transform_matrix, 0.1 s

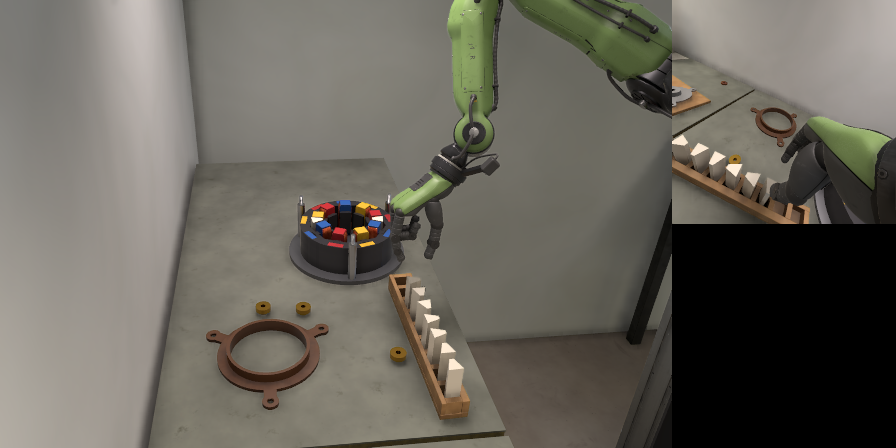R 454 -260 142, 6 24 -97, 97 -24 0, 20, tips 15 23 125, 15 71 126, 6 43 74, -10 40 66. Base. Camera 950 512 725, -35 -79 -50, -92 40 2
matrix: 0.232 0.971 0.059 0.454 0.942 -0.239 0.236 -0.260 0.243 0.000 -0.970 0.142; gripper: 0.020; thumb: 0.015 0.023 0.125; index: 0.015 0.071 0.126; middle: 0.006 0.043 0.074; ring: -0.010 0.040 0.066
base: 0.000 0.000 0.000

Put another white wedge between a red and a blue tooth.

matrix: 0.248 0.967 0.063 0.451 0.938 -0.256 0.235 -0.257 0.243 0.000 -0.970 0.141; thumb: 0.015 0.022 0.125; middle: 0.006 0.043 0.075
